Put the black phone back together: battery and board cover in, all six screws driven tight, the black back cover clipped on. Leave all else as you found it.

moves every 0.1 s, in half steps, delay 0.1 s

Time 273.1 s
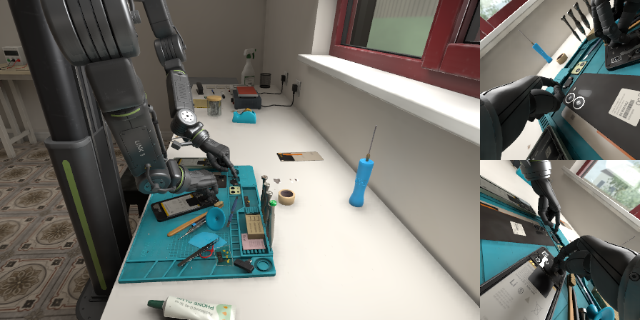C527 R479602400523595522569468565000t511549601i518534599m503538600r492535551l482534546e454499347 L488605437524597491410526535000t528435579i524411603m505467554r492468549l482469546e439522505

Rt505530471i499490496m498484490r500500499l500500499 L506494501i497491496
R498514502t506527474i498490496m499484490r500500498l500501498 L508492501
Rt504522479 L508492503
Rt505519482i498488494m498491494r500501498l500501498 L506492503i497488495
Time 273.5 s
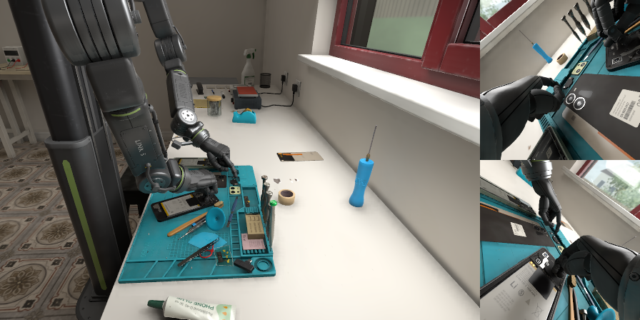C527 R479602400523595522569469565000t512557594i517533599m504531597r492535549l482535544e454499347 L488604437524597491410525535000t528435579i524412603m505467554r492468549l482469546e439522506

Rr500501498
Ri497488493m498491494 L506496501i498485494
Rt505518484i498490495m498492495r500501498l500500499
R500514500t504512490i499494498m498496497r500501498l500501498 Li501501500
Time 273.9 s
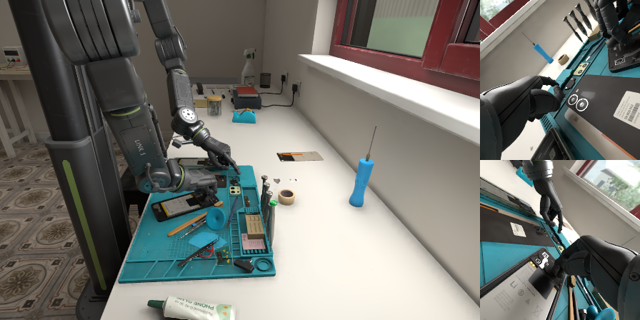C527 R479602400523595522569469565000t512557595i517532599m504531598r492536547l481535543e454499347 L489604437524597491410526535000t528435579i522399598m505467554r492468549l482469546e439521506

Rt502505495i501499501m498499499 Li502507503
Rt501498499i502502503m499501500r500501498 Li502508504
Rt498491504i503506504m498506503l500501499 L496498499i501505502
Rt496484508i504510505m498510504 L490492496
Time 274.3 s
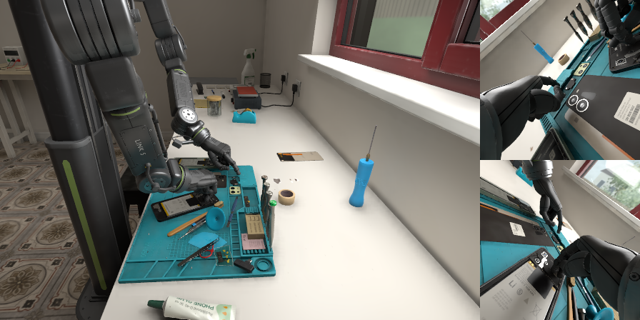C527 R479602400523595522569469565000t514554594i518533601m504531597r492537545l481536541e454499346 L488604437524597491410526535000t528435579i524406602m505467554r492468549l482469546e439522506

R499514504t496484509i505510504m497511505r500500501l501499501 L483492495500498500500
Rt497485508m497509504r500499503l501498503 L481500495
R500512502r500499504l501498504 L482508497
Ri506510504r500499504 L486514498
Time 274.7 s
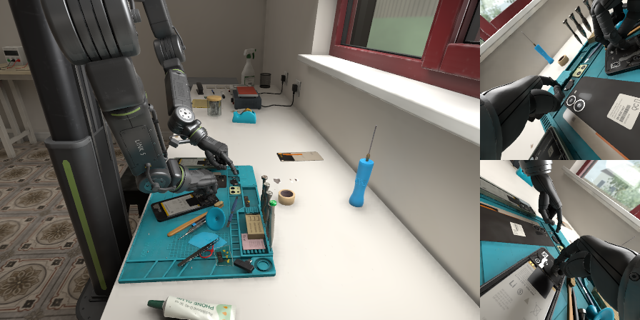C527 R479602400523595522569469565000t511551598i518533600m503538600r492536548l482535543e454499346 L486603436524597491410526534000t528435579i524408602m505467554r492468549l482469546e437522506

R498512502t497488506 L492516501
Rl500499501 L496516499
R499512504r500499501l500499501 L500514502
L502512500
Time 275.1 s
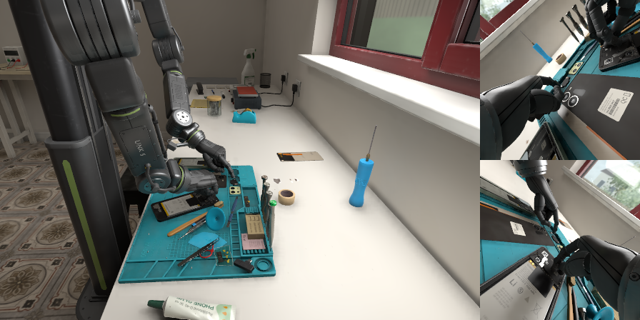C527 R479602400523595522569469565000t512549600i518534599m503538600r492535550l482534545e454499346 L485606436524597491410526534000t528435579i524408602m505467554r492468549l482469546e437522504

R499514504t497490504 L506510503
L510506504
Ri506508504 L512504504
Rm499503501 L512502502
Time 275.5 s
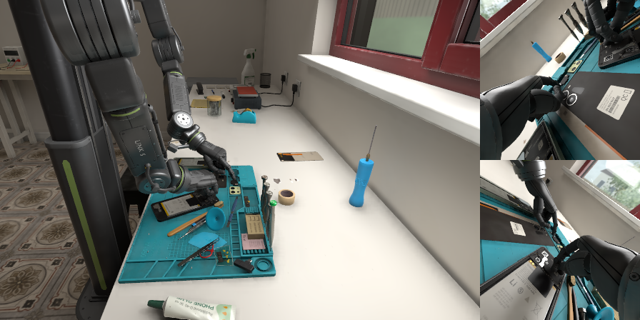C527 R479602400523595522569469565000t511548601i518534599m503538600r492535551l482533546e454499347 L486607436525596491410526534000t528435579i524408602m505467554r492468549l482469546e437522503

Rt496491503 L510502502
Li500501501
hold
Rm500503502
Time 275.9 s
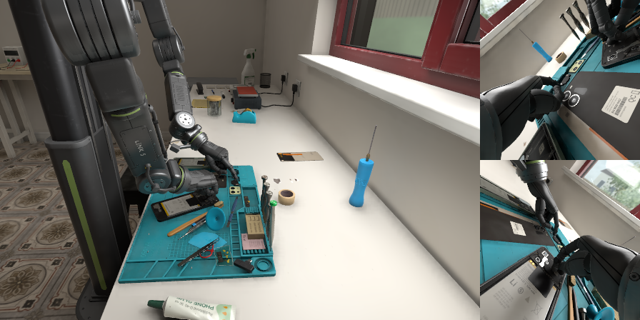C527 R479602400523595522569469565000t511548601i518535599m503538600r492535551l482533546e454499347 L487607436525596491410526534000t528435579i524407602m505467554r492468549l482469546e438522503

hold
hold
hold
Ri507508505
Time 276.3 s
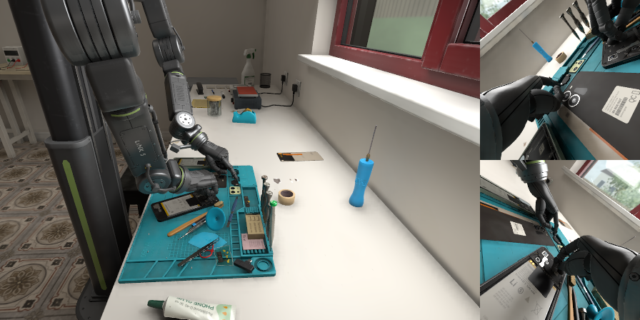C527 R479602400523595522569469565000t512548601i518535599m503539600r492535551l482533546e454499347 L487607436525596491410526534000t528435579i524407602m505467554r492468549l482469546e438522503

hold
hold
Rt495492503
L502502500
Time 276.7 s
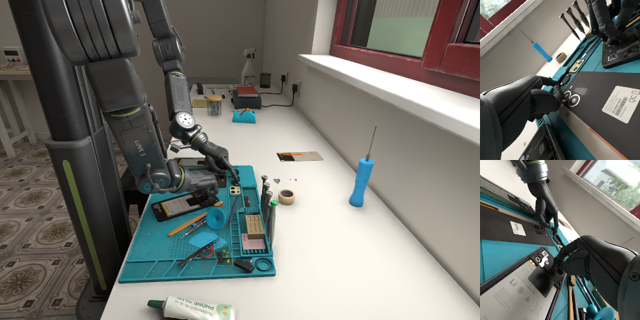C527 R479602400523595522569469565000t512548601i519535599m503539600r492535551l482533546e454499347 L487607436525596491410526534000t528435579i524407602m505467554r492468549l482469546e438522503

Ri507507505 L504502501i501501500
Rt497503497i505503503m499497499l501500501 L506500501
Rt501520485i500494499m499490495l501500500
Rt505531469i499489495m499484489r500501499l500501499 L506502501i500501500
